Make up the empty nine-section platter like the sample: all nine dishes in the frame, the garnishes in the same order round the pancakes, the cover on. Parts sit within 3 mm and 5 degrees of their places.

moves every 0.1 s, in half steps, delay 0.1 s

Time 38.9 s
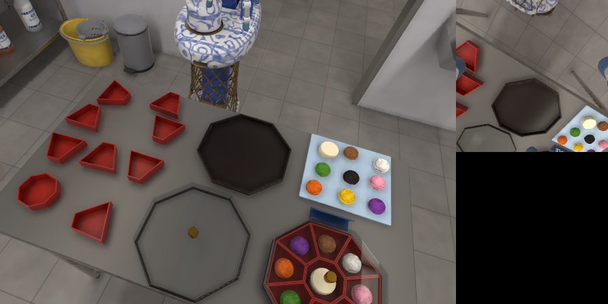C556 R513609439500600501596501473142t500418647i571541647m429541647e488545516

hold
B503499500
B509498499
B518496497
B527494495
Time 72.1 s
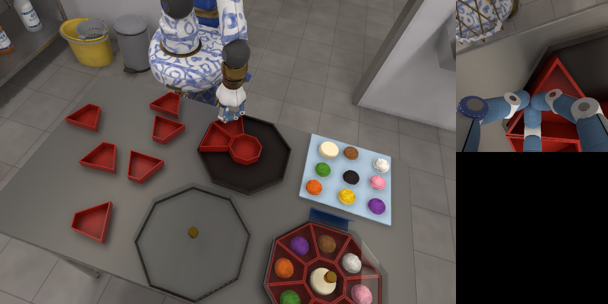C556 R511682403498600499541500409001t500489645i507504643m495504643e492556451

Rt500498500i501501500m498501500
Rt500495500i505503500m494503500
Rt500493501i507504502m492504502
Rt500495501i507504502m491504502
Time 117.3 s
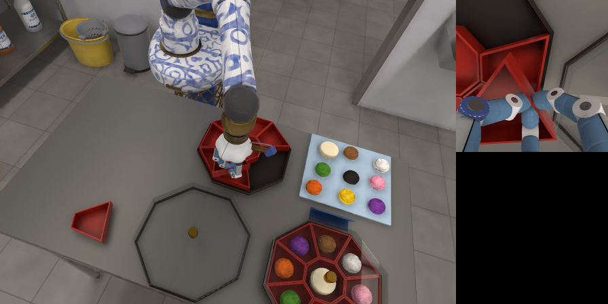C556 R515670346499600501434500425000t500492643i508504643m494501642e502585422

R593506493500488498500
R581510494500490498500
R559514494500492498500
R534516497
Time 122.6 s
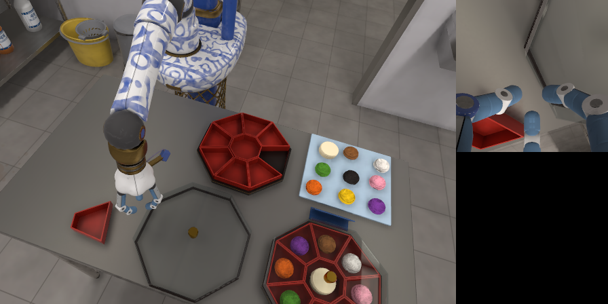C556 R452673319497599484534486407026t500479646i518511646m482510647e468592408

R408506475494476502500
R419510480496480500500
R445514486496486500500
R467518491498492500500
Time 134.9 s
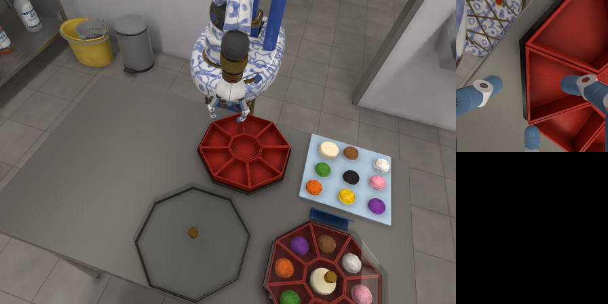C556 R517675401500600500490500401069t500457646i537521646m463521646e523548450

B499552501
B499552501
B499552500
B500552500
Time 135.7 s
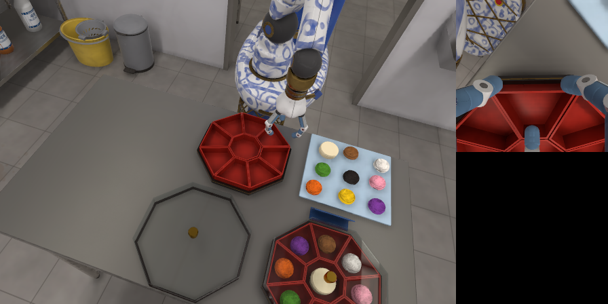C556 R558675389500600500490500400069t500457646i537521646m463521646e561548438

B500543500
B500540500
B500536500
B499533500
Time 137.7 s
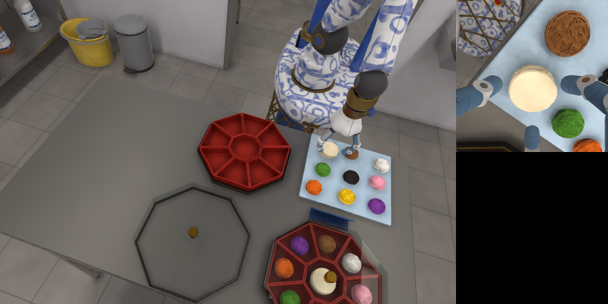C556 R594680377500600500490500400069t500457646i537521646m463521646e600550421

R500518500t500506499i492496499m507496499
R500510502t500501500i499499500m501499500
Ri501501500
hold
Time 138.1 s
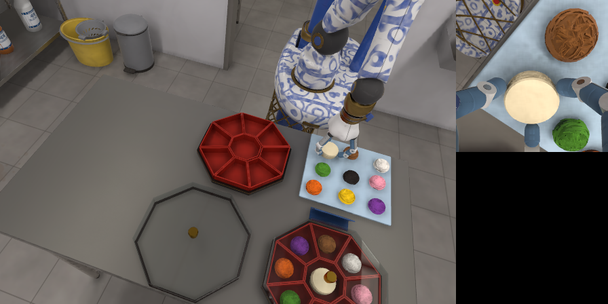C556 R595683377500600500490500400059t500462646i532518646m468519646e601551418

R500500500t500502500i498499500m502499500
Rt500505500i496498500m504498500
hold
Rt500505500i496498500m504498500
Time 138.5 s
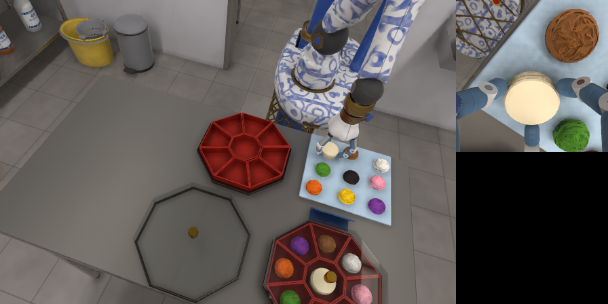C556 R595683377500600500490500400057t500463646i531518646m468518646e601551418

Rt500501500i500499500m500499500
Rt500503499i495497499m505497499
R500496500t500505498i493496498m507495498
R500482500m507496498
R498466500t500506499i493496498m507496498
R492454499500498500500
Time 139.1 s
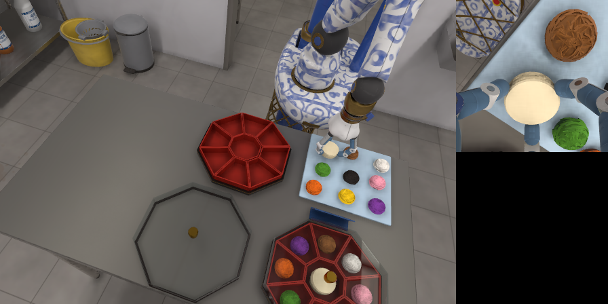C556 R595682377500600500490500400054t500465646i530517646m469518646e600550420

R482454499500496500500
R456462497500492500500
R428474496502488500500
R408486495502486502500
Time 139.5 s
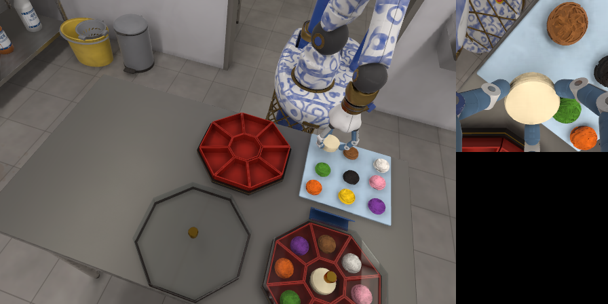C556 R588672376501600500495500400053t500466646i530518646m470518646e593547429

R398494494500484502500
R394498496502482500500
R394500496502482500500
R394502494502482502500
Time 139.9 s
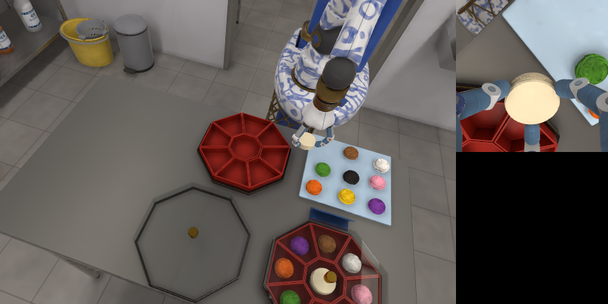C556 R569670375501600501506501400053t500466646i530518646m470517646e590548425

R394502496502480502500
R392502494500480502500e476520450
R394502494500482502500
R404504495502486502500
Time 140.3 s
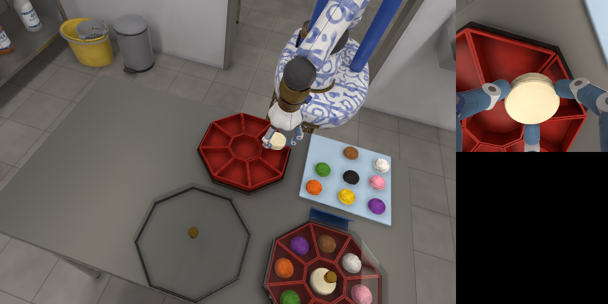C556 R546671374502600502520501402052t500466646i530517646m470517646e585551415

R416508498502488502500
R440512497500490502500
R464514499
R484508499
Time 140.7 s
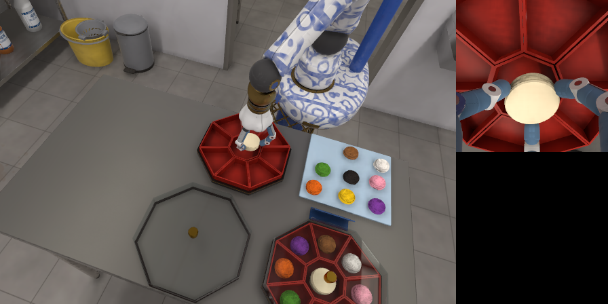C556 R527673373501600503530502405052t500466646i530517646m471517646e576557405

hold
hold
hold
R502514504498500500500
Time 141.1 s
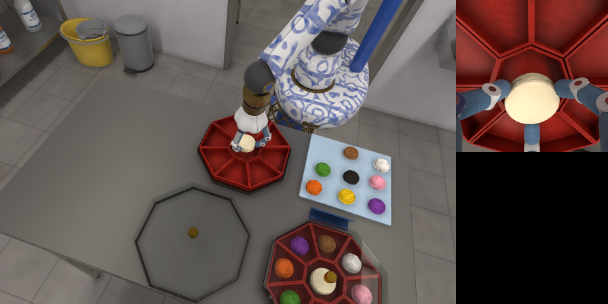C556 R526674373501600502530502405052t500466646i530517646m471517646e576557405

R504526506i493495498m506498499
R504528504498500500500
R504522502
R500516502
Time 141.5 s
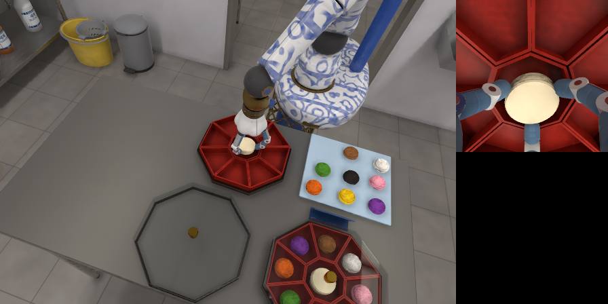C556 R526679374501600501530501405052t500466646i530517646m471517646e574559403

R500512500t500503499i495497499m504499499
R500506500t500501500i498499500m501499500
Rt500499500i501500500m499500500
Rt500499500i501501500
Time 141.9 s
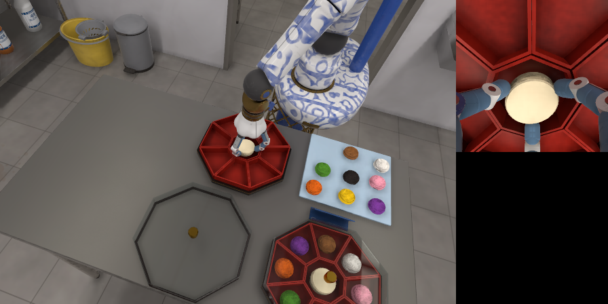C556 R526681374501600501530500405053t500466647i530517646m470517646e574559402

Rt500498500i502501500m498501500
hold
hold
R500498500
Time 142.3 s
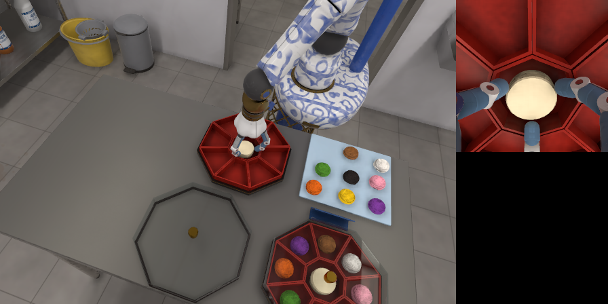C556 R526681374501600501530500405056t500464647i531518646m469518646e574559402

R500494500i502501500
Ri501501500
Rt500499500
hold
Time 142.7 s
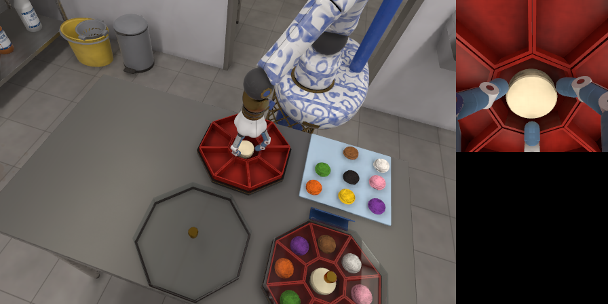C556 R526680374501600501530501405058t500463647i532519646m468518646e574559403

hold
R500482500
R502468500m499500500
R514470501
R530480500500498500500
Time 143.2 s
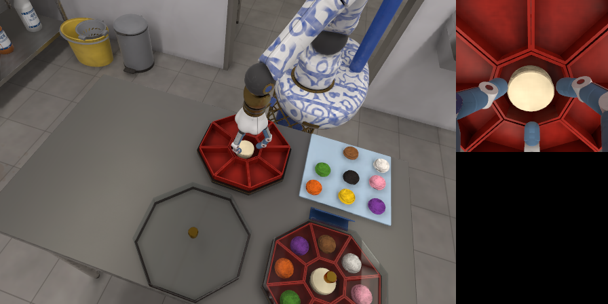C556 R527675374501600501530500405059t500463647i532519646m468518646e576557406

R558490500
R582494500500498498500
R598496500500496498500e544480533
R606498500500496500500
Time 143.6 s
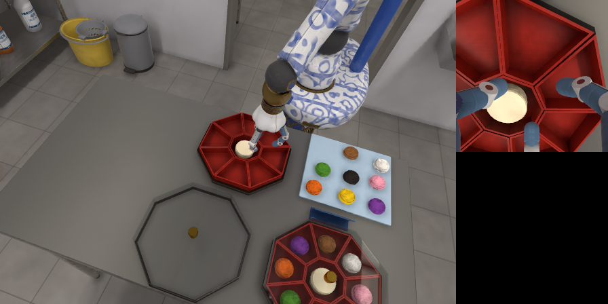C556 R541674374501600501532500405059t500463647i532519646m468518646e581553411

R610500500500496500500
R612500503500494498500
R612500501500494498500
R610500500500496498500
